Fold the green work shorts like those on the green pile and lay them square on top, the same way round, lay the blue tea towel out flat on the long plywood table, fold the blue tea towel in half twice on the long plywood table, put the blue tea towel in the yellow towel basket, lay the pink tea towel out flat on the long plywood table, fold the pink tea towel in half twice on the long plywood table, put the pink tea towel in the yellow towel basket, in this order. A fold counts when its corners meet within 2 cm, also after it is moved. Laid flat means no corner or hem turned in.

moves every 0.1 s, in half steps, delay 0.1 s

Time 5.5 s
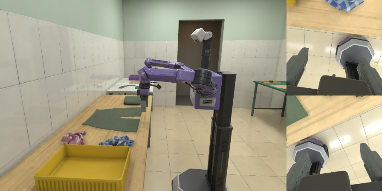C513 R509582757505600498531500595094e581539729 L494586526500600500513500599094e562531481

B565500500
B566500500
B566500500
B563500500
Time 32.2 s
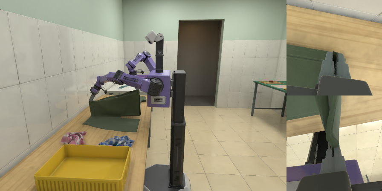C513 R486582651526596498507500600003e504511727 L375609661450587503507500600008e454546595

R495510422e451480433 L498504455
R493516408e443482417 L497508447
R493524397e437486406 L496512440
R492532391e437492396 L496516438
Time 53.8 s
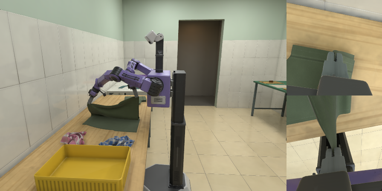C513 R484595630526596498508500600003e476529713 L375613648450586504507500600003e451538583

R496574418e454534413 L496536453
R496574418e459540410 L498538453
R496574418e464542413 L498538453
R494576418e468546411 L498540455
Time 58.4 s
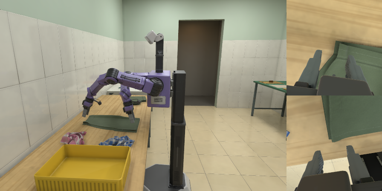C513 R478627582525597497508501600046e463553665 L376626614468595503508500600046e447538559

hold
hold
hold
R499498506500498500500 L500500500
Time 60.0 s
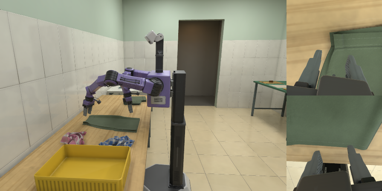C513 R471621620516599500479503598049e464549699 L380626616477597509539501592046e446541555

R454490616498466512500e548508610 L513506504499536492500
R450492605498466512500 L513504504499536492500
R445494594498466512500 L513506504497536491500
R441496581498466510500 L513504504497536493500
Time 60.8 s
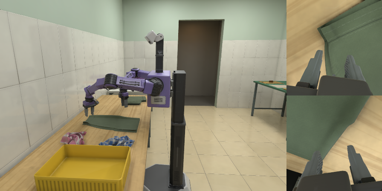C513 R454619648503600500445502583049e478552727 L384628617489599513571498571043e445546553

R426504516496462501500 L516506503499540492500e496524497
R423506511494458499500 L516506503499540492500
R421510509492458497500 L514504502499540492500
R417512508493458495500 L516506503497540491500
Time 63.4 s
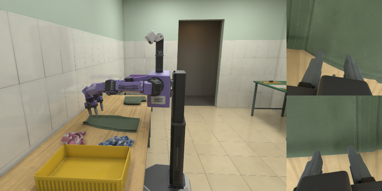C513 R397631653515599492402516508049e463570694 L394631619516599505599485493040e444556560

B532500500
R494506501500500498500 B542500500
B543500500
B533500500
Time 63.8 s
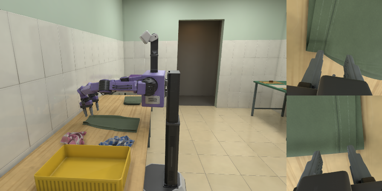C513 R383632655515599492402516508049e452570696 L380631621515599505599485493040e433556561

B517500500
R513490498
hold
hold
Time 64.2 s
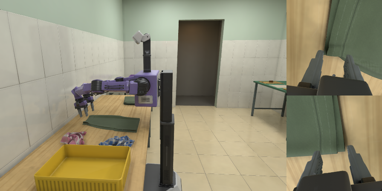C513 R375632656516598492402517508049e443570698 L372632622516599505598484493040e424556561

hold
hold
hold
hold
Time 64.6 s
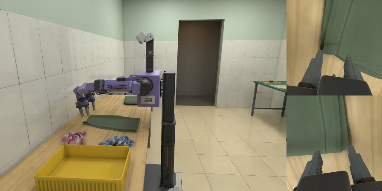C513 R377632656516598492402516508049e444570697 L374632621516599505599485493040e424556562

hold
hold
hold
hold
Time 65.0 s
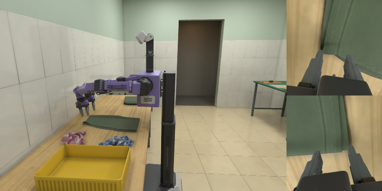C513 R377631656515599492402516508049e444570697 L374631621515599505599485493040e424556562

hold
hold
hold
R500504500 L500504500
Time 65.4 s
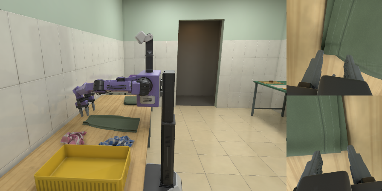C513 R377631656515598492402516508049e444570697 L374631621515599505599485493040e424556562

R498510502 L498510500
R498514502 L498514500
R500514502 L498514500
R500514502 L498514500
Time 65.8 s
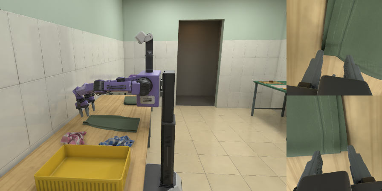C513 R377633656516598492402516508049e444570697 L374633621516599505599485493040e424557563

R500514502 L498514500
R498516502 L498516500
R498516502 L496516499
R500516502 L496516499
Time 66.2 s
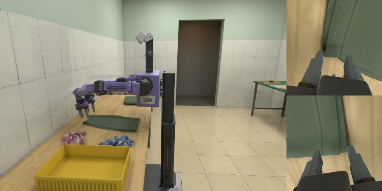C513 R376635657515598492402516508049e444571696 L373635621516599505599485493040e424558563

R500516502 L498516500
R500516502 L498516500
R500516502 L498516500
R500514502500500502500 L498516500
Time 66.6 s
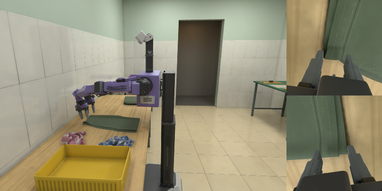C513 R376638657516598492402516508049e444572695 L373638621516599505599485493040e424560564

R498514502 L498516500
R497514504 L498516500
R498516502 L498516500
R500516502 L500516500
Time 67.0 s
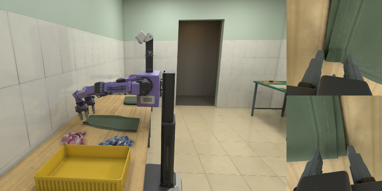C513 R376640657515599492401515508049e444573695 L372640621516599505599485493040e424561565

R500516500 L500516500
R502516500 L500514500
R500516500 L500514500
R500516500 L500514500
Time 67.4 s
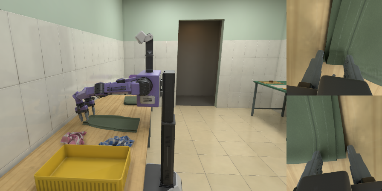C513 R376643657515599492402515508049e444574694 L372643621516599505599485493040e424562566

R500514500 L500516500
R500514500 L500516500
R500514500 L500514500
R500512500 L500512500
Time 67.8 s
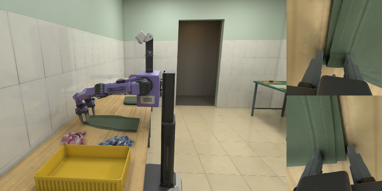C513 R376645657515599492402515508049e444575694 L372645621516599505599485493040e425564567

R500512500 L500512500
R500510500 L500510500
R500512500 L500510500
R500510500 L500510500
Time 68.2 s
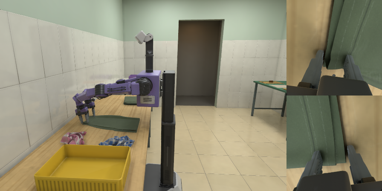C513 R376647657515599492401515508049e444576692 L372647621516599505599485493040e425565567

R500510500 L500510500
R500510500 L502510500
R500510500 L502510500
R500500500 L500500500
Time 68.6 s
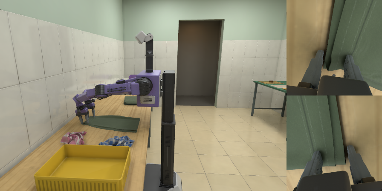C513 R376648657515599492401515508049e444576692 L372648621516599505599485493040e425566568

hold
hold
L500498500
L500498500
hold
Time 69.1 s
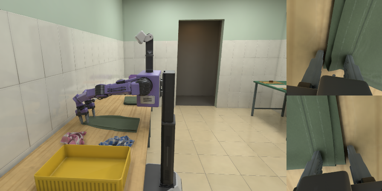C513 R376648657515599492401515508049e444576692 L372648621516599505599485493040e425566568

hold
R502502498 L500502500
L502504500
R502504498 L502506500
L502508500
L502508500
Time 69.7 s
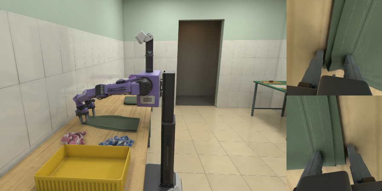C513 R376648657514599492401515508049e444576692 L372648621516599505599485493040e425566568

R502504498500500500495 L502508500500502498496
hold
R504504499498500498491 L504506501500500498494
R504504501 L506506501
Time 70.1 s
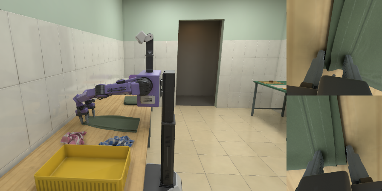C513 R376648657514599492401515508045e444576692 L373648621515599505599485492037e425566568

R506504501498500498492 L506506501500500498494
R508504499 L508506499
R508504499500500500494 L506504499500500500494
R508504499 L508504499
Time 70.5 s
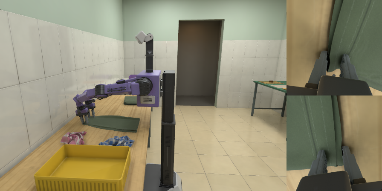C513 R377648657515599492401516507027e445577694 L373649621516599505598485492022e425566567

R506504501500500500495 L506506499500500500495
R506504501 L506506499
R504504501500500500493 L504506499500500500494
R506504501 L504504499
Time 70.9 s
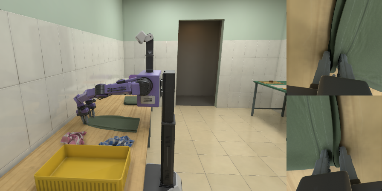C513 R378648657515599492401516507016e445577696 L374648621516599505599485492015e425565566

R504504501500500500494 L504506501500500500495
R506504501 L504506501
R506506501500500500494 L504506499500500500494
R506506501 L506506499
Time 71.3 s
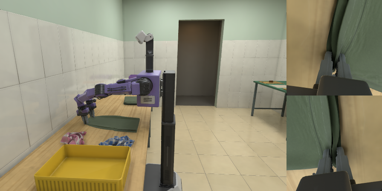C513 R379648657515599492401515507012e445577697 L375648621516599505599485492012e425565566

R506508503 L504506499
R506506503 L504504499
R506506503 L504506499
R506506503 L504506499
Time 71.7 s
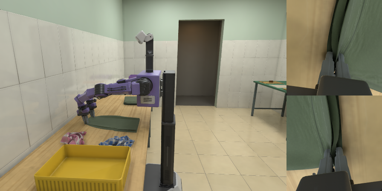C513 R380648657515599491401515507009e445576698 L376648621515599505599485492008e424564565

R504506503
R502504502
hold
hold
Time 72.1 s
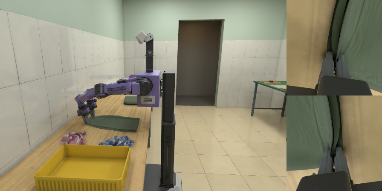C513 R381647656515599491401515507008e445576699 L376648621515599505599485492008e424564565

R501502504 L502502500
R503496505502500500500 L504496501
R508486503 L508484499
R510474504 L510474500
R514464502502502502500 L514462498502500500500
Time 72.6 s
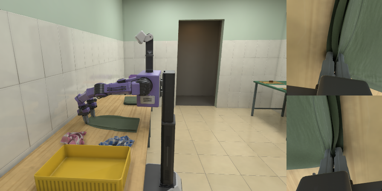C513 R381646657515599492401515507007e445575701 L377646621516599505599485492007e424562563

R518456501502502502500 L518454499502500502500
R524450500502502502500 L525448498
R529446499501500504500e507474542 L529444497501500504500
R533442498501500504500e511474544 L533438498499500504500
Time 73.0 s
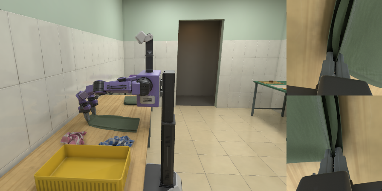C513 R384640657513599492401514508007e446572705 L380640621515599506599486492007e424558560

R535440498501500504500e511474542 L537436496499500504500
R533446498 L535442498499500504500
R527458497502500502500 L531454497
R519472497 L521472497
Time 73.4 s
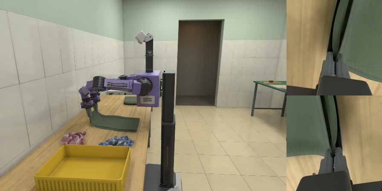C513 R389631656510599493401511508007e448568712 L385631621512599506599489492007e425550554

hold
hold
hold
hold
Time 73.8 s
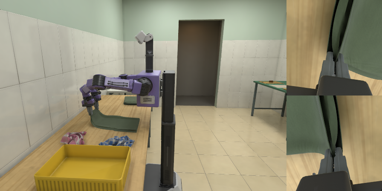C513 R391628656510599493401511508007e448566714 L387628620512599506599489492007e426547552

R508490501500500502500 L508490499
R516478499 L516478499502500502500e505488483
R535458498499500506500 L535456498501500506500e512470467
R555438497499500508500 L555438497501500508500e520454457
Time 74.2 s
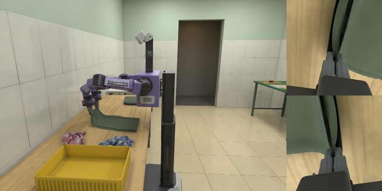C513 R392627656509599493401510508007e449565715 L388627620511599506599489492007e426546551

R572424494500500510500 L572422496500500512500e527440450
R584418494500498510500 L584418494500500512500
R590420493500498510500e535458555 L590420493500500512500
R594426494500498512500 L595426492500500512500
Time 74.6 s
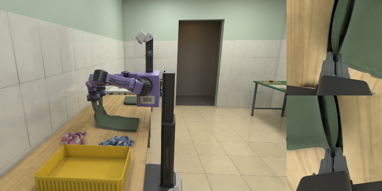C513 R404614655503600493400503508007e454558725 L400614619504600507600497492006e431535542

R597432492500500514500 L599434493502500514500e542442456
R599438493501500516500 L603438491501500516500e544446459
R603442491501500516500 L607444492501500516500e545450463
R607446492501500516500 L609446490501500518500e546448469
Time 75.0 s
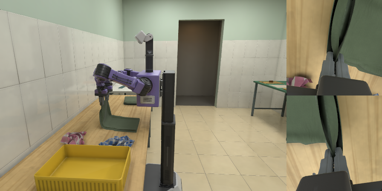C513 R419604654494600493400494508007e460552732 L416604618495600508600505492006e438526536

R607452492501500516500 L609454490501500518500
R603460493501500516500 L603462491501500516500
R584470494502500514500 L587472492500500514500
R563480497 L564480495500500510500
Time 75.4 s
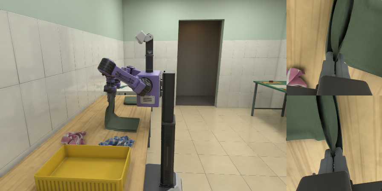C513 R433598653486599493401486508007e464548736 L430598617487599509599514493006e443520533

R537490498501500506500 L537490496
hold
L506498499
hold
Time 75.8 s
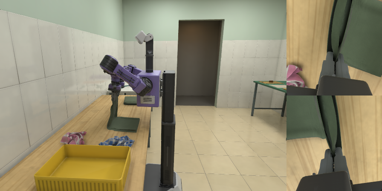C513 R439596652482598494402482508007e467544738 L436596617483598509598518493006e447516532

hold
R502498500
hold
hold
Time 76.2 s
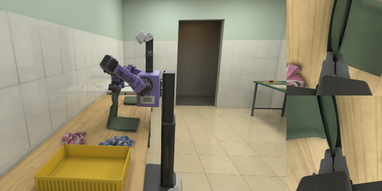C513 R439596652482598494402482508007e467544738 L436596617483598509598517492006e447516532

hold
hold
hold
hold
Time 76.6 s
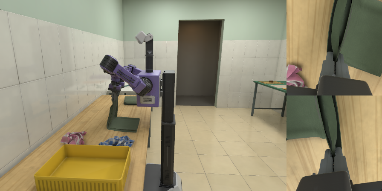C513 R439596652482598494402482508007e467544738 L436596617483598509598517492006e447516532

L500500500
hold
R498500500 L498500502 B499500500
R494500501 L496500501 B498500500
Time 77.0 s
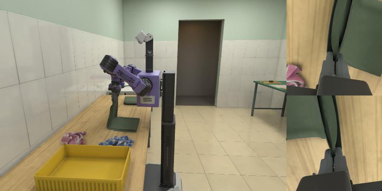C513 R439596652482598494402482508007e467544738 L436596617483598509598517492006e447516532

R492498501 L492500501 B496500500
R490498500 L490500500 B495500500
R489498502 L487500502 B495500500
R486500502e496510499 L486498502 B494500500
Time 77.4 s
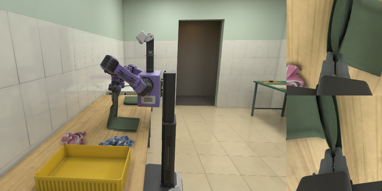C513 R439596652482598494402482507007e468544737 L437596616483598509598517492006e448516532

R481500503 L481500503 B493500500
R479500503 L479500503e492510501 B492500500
R479498505 L479500503e490510500 B491500500
R475498504 L475498504e489510502 B490500500
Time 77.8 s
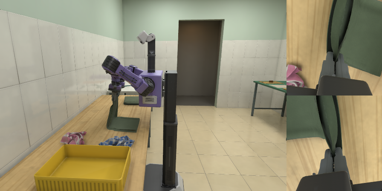C513 R440596652482598494402483508007e470545737 L437596617484598508598517492006e450517532

R473500505 L473498503 B489500500
R471500505 L471500505 B488500500
R469500505 L469500505 B488500500
R467498504 L467500504 B487500500
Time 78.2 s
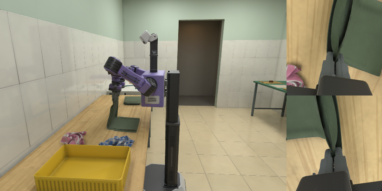C513 R440596652482598494402483507007e474546736 L437596617484598509598517492006e453518532

R465498504 L465498504 B486500500
R462500506 L463500504 B486500500
R462498506e491510492 L462498506 B486500500
R460500507 L459500505 B485500500
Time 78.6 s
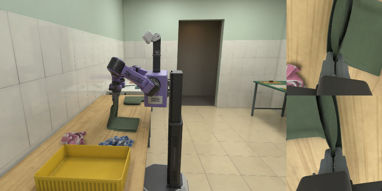C513 R440596652482598494402483507007e479546734 L438596616483598508598517492006e457519532

R458500507 L456500507 B484500500
R456500507 L456498507 B483500500
R457498505 L458498507e486514510 B483500500
R456498507 L456498507 B483500500
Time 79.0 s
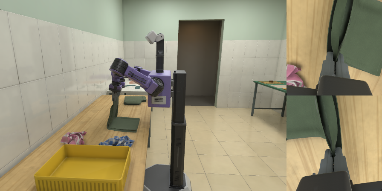C513 R440596652482598494402483507007e484548732 L438596616484598508598517492006e462520532

R454498506 L454500506 B483500500
R452500508 L452500506 B482500500
R452500506e486512487 L452500506 B482500500
R454500506 L454498506 B482500500
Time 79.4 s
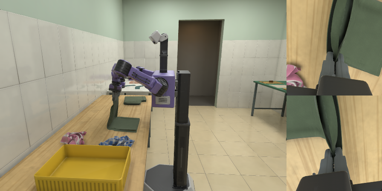C513 R440596652482598494402483507007e490548729 L438596616484598508598517492006e468522533

R454498506 L452500506 B483500500
R452500508 L452500506 B483500500
R450498508 L450500506e487516514 B482500500
R452500506 L452500506e487516514 B482500500
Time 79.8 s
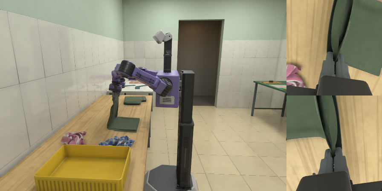C513 R440596652482598494402483508007e495550726 L438596616484598508598517492006e473523534

R454498506 L454498506e487516516 B482500500
R454498506 L454498506e487512516 B483500500
R454500506 L454500506e487512518 B483500500
R454500506 L456500507 B484500500
